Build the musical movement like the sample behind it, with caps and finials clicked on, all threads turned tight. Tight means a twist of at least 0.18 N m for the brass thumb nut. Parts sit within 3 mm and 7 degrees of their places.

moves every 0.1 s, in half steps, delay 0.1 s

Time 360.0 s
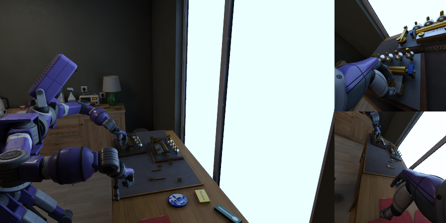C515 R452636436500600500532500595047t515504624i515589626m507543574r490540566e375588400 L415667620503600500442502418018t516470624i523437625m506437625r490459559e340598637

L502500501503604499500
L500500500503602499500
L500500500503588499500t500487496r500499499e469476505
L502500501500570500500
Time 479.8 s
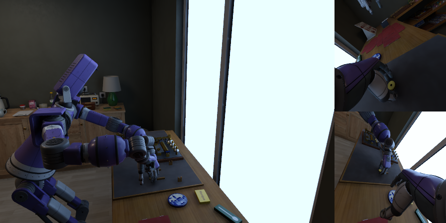C515 R472636462500600500531500595047t515504624i515589626m507543574r490540566e396588425 L475680527500600500461500592040t515480624i524426625m506426626r490460566e408618591

Li500505500
Lt500496500i500505500m500506500
Lt500497500i500505500m500506500
Lt500497500i500505500m500506500
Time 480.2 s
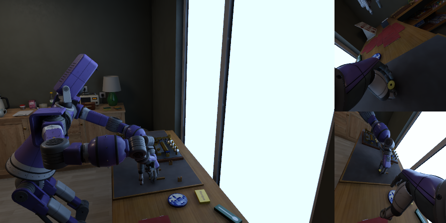C515 R472636462500600500531500595047t515504624i515589626m507543574r490540566e396588425 L475681528500600500461500592028t515475624i524431625m506432626r490460566e408618591

Lt500496500i500505500m500506500
Lt500496500i500505500m500506500
Lt500501500i500505500m500501499
Li500505500
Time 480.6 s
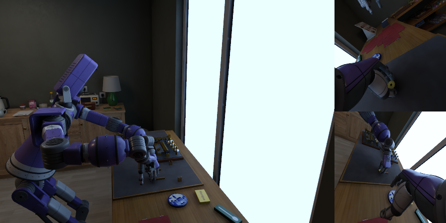C515 R472636462500600500531500595047t515504624i515589626m507543574r490540566e396588425 L475681528500600500461500592020t515473625i524438625m506438626r490460566e408618591

Lt500494498i499501499m500504498
Lt501487497i499502498m500507498r500500498
Lt501488498i499501499m500506499r500500497
Lt501489498i499504499m500506498
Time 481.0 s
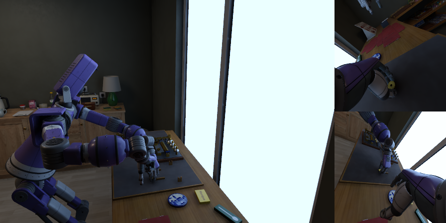C515 R472636462500600500531500595047t515504624i515589626m507543574r490540566e396588425 L475681528500600500461500592019t515473624i524439625m506440625r490460566e408618591

Lt501489498r500500497
Lm500507497r500500497
Lt500488497
Lr500500497
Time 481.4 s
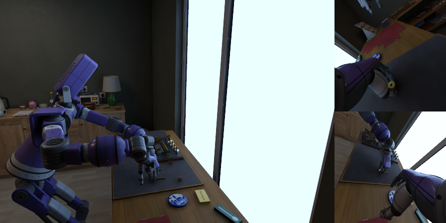C515 R472636462500600500531500595047t515504624i515589626m507543574r490540566e396588425 L475680528500600500461500592018t516472624i523439625m507439626r490459562e408618591

Li500505499m499507497
L500496500t500487497r500499497
L501488498i499505498m499508497
L501476498r500499498
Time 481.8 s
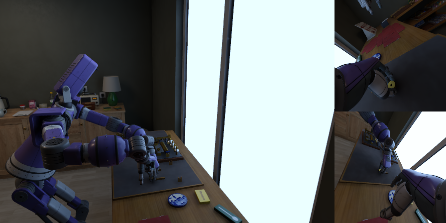C515 R472636462500600500531500595047t515504624i515589626m507543574r490540566e396588425 L475680528500600500461500592018t515472624i524439626m506440626r490459558e408618592

L500464500i499505498r500499499
L499450502t501486496e510470520
L501436503r499499499e512460521
L500436500e510464516
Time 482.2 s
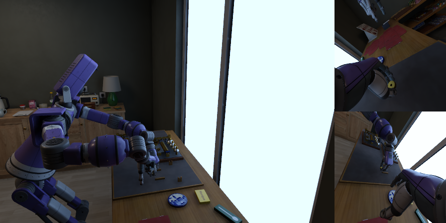C515 R472636462500600500531500595047t515504624i515589626m507543574r490540566e396588425 L475671528500600500461500592018t515472624i524439625m506440626r490458556e410613595

L500442500t501486496m500509496e509468513
L500458500e505478509
L500472500
L501482498
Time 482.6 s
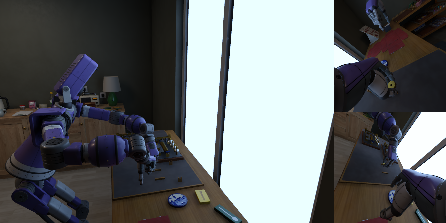C515 R472636462500600500531500595047t515504624i515589626m507543574r490540566e396588425 L475660528500600500461500592017t516472624i524439625m506440626r489457556e411607598

hold
hold
hold
B495500500
B483499499
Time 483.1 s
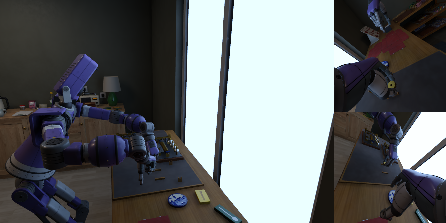C515 R472636462500600500531500595047t515504624i515589626m507543574r490540566e396588425 L475658527500600500461500592017t516472624i524439625m506440626r489457556e411606598

L496498500 B468499498
B456498498
B452498498
B457499498
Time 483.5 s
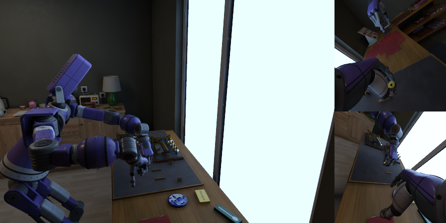C515 R461636458500600500532500595047t515504624i515589626m507543574r490540566e384588421 L463658523500600500461500592017t516472624i524439625m506440626r489457556e400606594

B471499498
B488499499
hold
hold
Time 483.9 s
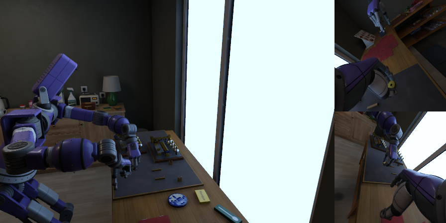C515 R446636453501600500532500595047t515504624i515589626m507543574r490540566e370588417 L449658519501600500461500592017t516472624i524439625m506440626r489457556e387606590

hold
hold
hold
hold
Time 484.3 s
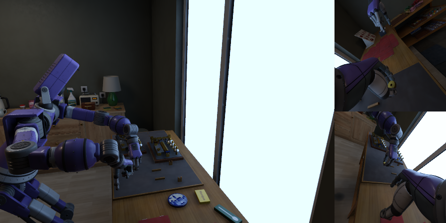C515 R448636453500600500532500595047t515504624i515589626m507543574r490540566e371588417 L451658519500600500461500592017t516472624i524439625m506440626r489457556e388606590

hold
L497498512500496500500
L491496524500494500500
L484492543500488500500
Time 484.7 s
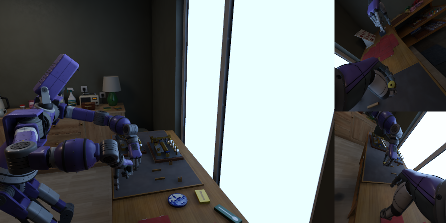C515 R448636453500600500532500595047t515504624i515589626m507543574r490540566e371588417 L450658520500600500461500592017t516472624i524439625m506440626r489457556e388606591

L479490561500482500500
L472488580498478499500
L468488593498474499500t500485496m500510495e464488602
L466488599499472502500e457484599
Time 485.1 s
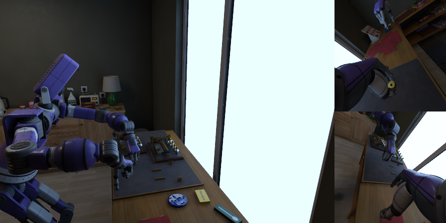C515 R448636453500600500532500595047t515504624i515589626m507543574r490540566e371588417 L446656532501600500450500586017t516472624i524439625m506440626r489457556e384605607

L466488597499472502500e451488587
L466490597500472500500e444490584
L466492599500472500500e440490578
L466494599499472502500e436492572
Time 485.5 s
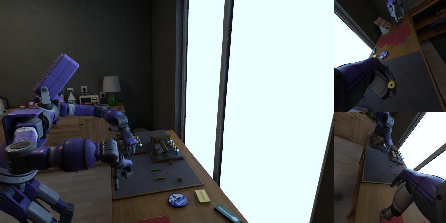C515 R448636453500600500532500595047t515504624i515589626m507543574r490540566e371588417 L439654554501600499432501574017t515472624i524439625m507440625r489457556e373603628

L466494599499472502500e432492566
L464498598500472500500e431492559
L466500597500472500500
L466502597500472500500
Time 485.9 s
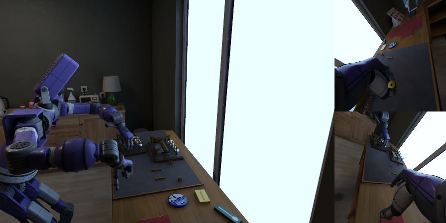C515 R448636453500600500532500595047t515504624i515589626m507543574r490540566e371588417 L431653575502600499418502557017t515472624i524439625m507440625r489457556e358601643

L466502599500472500500
L464504598500472500500
L466506599500472500500
L467508595501474503500
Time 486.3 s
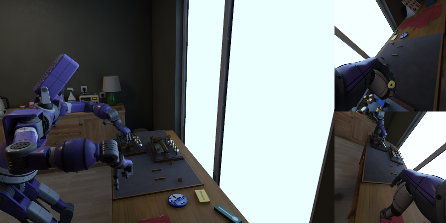C515 R448636453500600500532500595047t515504624i515589626m507543574r490540566e371588417 L423653597502600499408503538017t515472624i524439625m507440625r489457556e340600653

L467510595502474501500e434482520
L467510595500472500500e433480517
L467512595500472500500
L465516594500472500500
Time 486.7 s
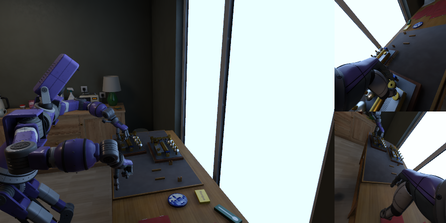C515 R448636453500600500532500595047t515504624i515589626m507543574r490540566e371588417 L416655618502600500402502518017t515472624i524439625m507440625r489457556e325596657

L469518587500474500500
L475520574500480500500
L481520555500484500500
L489516534502490501500
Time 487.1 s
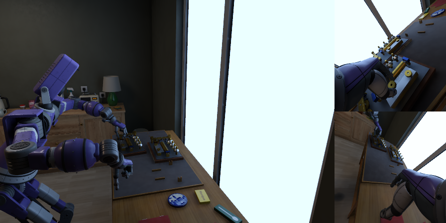C515 R448636453500600500532500595047t515504624i515589626m507543574r490540566e371588417 L409659637502600500400502500017t515472624i524439625m507440625r489457556e314595658

L494512517503496499500
hold
L499504502
hold
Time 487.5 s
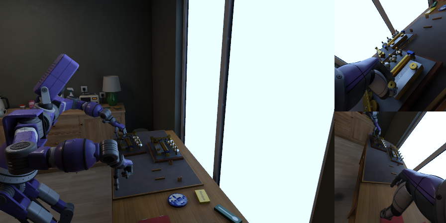C515 R448636453500600500532500595047t515504624i515589626m507543574r490540566e371588417 L407662642503600501400503495017t515472624i524439625m507440625r489457556e311594658

hold
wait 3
L503502499
L503504499497498501500
L503508499
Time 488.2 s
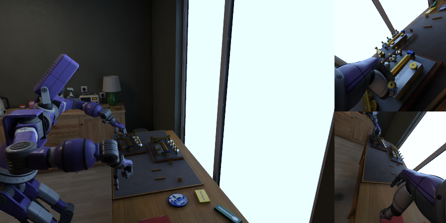C515 R448636453500600500532500595047t515504624i515589626m507543574r490540566e371588417 L408662642503600501400503495017t515472624i524439625m507440625r489457556e312595658

L502510501
L500510500t501485496i499504499m499511495
L500508500
L500506500
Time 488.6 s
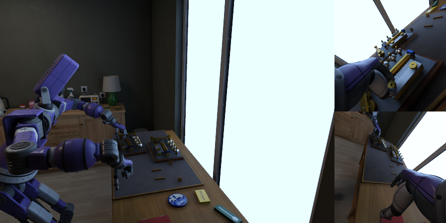C515 R448636453500600500532500595047t515504624i515589626m507543574r490540566e371588417 L408664642502600500400502494017t516472624i524439625m507440625r489457556e313595658

hold
hold
hold
L500502500
L500504500
